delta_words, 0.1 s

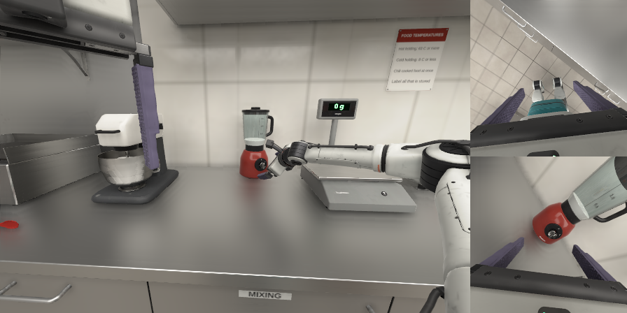R 159 238 737, -16 44 88, 65 -63 43, 128. L -161 58 164, 0 100 0, 75 0 66, 128. Camera 1235, 0 26 97, 100 0 0

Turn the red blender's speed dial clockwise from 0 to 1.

R left 1 down 15 away 41 tipaway 9 L right 0 tipaway 0
